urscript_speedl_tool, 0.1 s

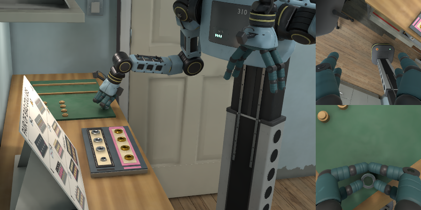R -206 617 1659, -40 91 13, 32 0 95, 0, tips 19 -7 109, 19 6 108, -19 17 109, -19 -17 109. L 250 285 1006, 0 100 0, -72 0 70, 112, tips 19 66 131, 19 -66 131, -19 -66 131, -19 66 131. Base. Camera 1494, 2 34 94, 100 -5 0

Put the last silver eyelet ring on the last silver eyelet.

speedl(in_tool([0.016, -0.045, -0.093, 0.07, 0.00, -0.16]), a=5) # right
rq_move(255) # right
set_thumb([0.000, 0.000, 0.000]) # right
set_index([0.000, 0.000, 0.000]) # right
set_middle([0.000, 0.000, 0.000]) # right
set_ring([0.000, 0.000, 0.000]) # right
speedl(in_tool([0.000, 0.000, 0.000, 0.00, 0.00, 0.00]), a=5) # left
rq_move(0) # left
set_thumb([0.000, 0.000, 0.000]) # left
set_index([0.000, 0.000, 0.000]) # left
set_middle([0.000, 0.000, 0.000]) # left
set_ring([0.000, 0.000, 0.000]) # left
set_base([0.000, 0.000, 0.00])
